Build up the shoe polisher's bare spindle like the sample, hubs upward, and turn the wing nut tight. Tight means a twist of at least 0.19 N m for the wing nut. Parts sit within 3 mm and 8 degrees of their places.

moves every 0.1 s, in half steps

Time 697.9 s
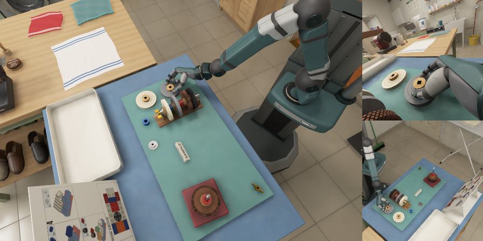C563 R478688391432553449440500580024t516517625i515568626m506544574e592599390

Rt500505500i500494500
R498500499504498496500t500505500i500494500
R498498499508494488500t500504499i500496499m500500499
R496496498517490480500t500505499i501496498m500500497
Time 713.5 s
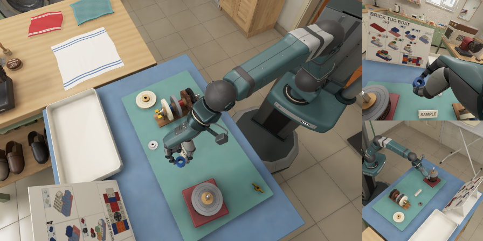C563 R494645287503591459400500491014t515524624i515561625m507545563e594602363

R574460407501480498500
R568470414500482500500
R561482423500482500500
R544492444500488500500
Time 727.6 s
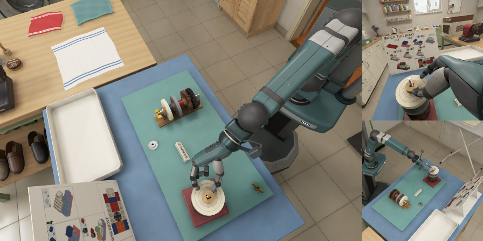C563 R510648273495568427400500507022t515520625i515569625m506545563e606596366

R454498587507512499500t500491500i500513500m500499505
R442510592512514499500t500493500m500498507
R434524594514514498500m500498507
R429534592514512498500i500503500m500500506
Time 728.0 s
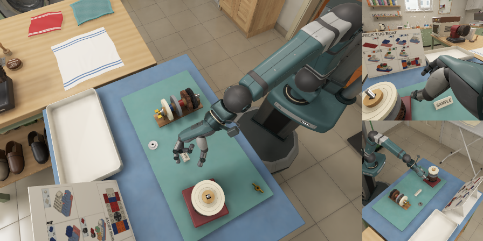C563 R497652292489574434401500516034t515512625i515580625m506543570e605596371

R427542586513512497500m500500504
R425546585513512497500m500500503
R424550583513510497500
R424554578513508497500
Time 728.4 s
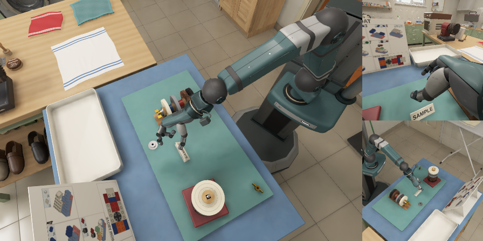C563 R481662310486581442403501524035t515512625i515581625m506543574e597599371

R424560574513508497500
R424564569513506497500
R433564558512504499500
R444560544509502500500
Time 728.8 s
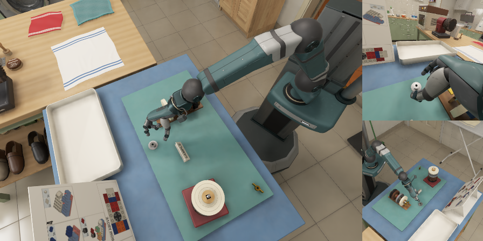C563 R467676323486585450404500527035t515512625i515581625m506543574e584606371

R462546526505502498500
R478530513503500499500
R490514506
hold
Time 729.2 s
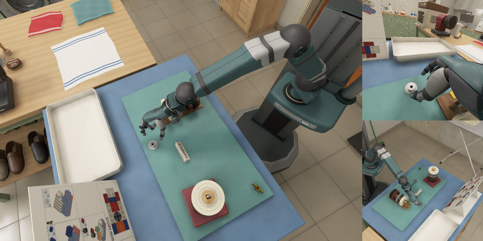C563 R462681325486587452404500528035t515512625i515581625m506543574e578610371

R499500502500500500500
hold
Rt500505500i500495500
R500506496
R500514491t500505500i500495500
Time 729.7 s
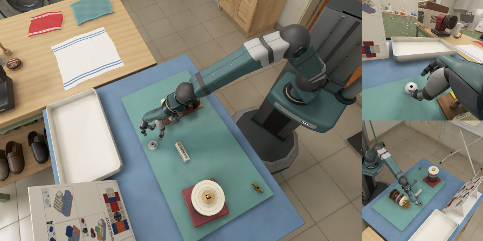C563 R462682325486587452404500528029t515516625i515577625m506543574e578610370

R497526487500498500500t500504500i500495500
R495534484t500504500i500495500
R496534482500498500500t500504500i500495500
R497528485500498500500t500505500i500495500
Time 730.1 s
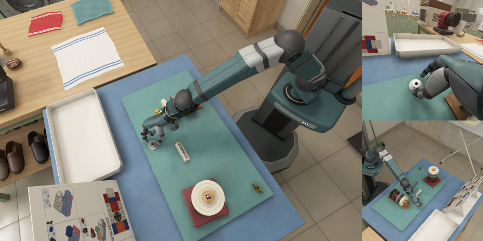C563 R461689321487587452403500526022t515520625i515571625m506543574e575613369

R498518490t500505500i500495500
R498512495t500505500i500495500
R499504497t500505500i500495500
Rt500505500i500495500
